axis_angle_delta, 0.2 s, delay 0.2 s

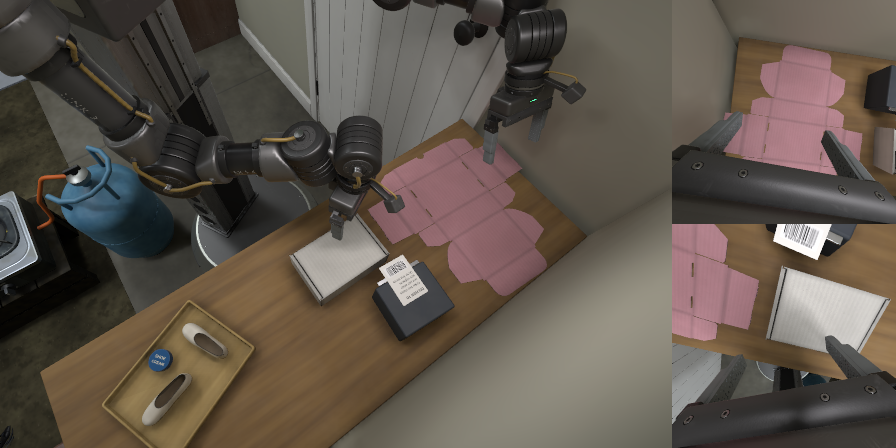R 447 -95 125, 0 0 -100, 0 -100 0, 110. L 684 161 189, 33 -23 -91, -57 -82 0, 110. Base. Camera 558 -403 767, -18 38 -91, 89 46 2

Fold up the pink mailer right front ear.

right position: 0.0 -0.2 0.0; rotation: 0.78 -0.62 -0.02 0.1
left position: 0.0 -0.3 0.0; rotation: 0.97 -0.11 0.22 0.1
base: 0.5 0.0 3.3
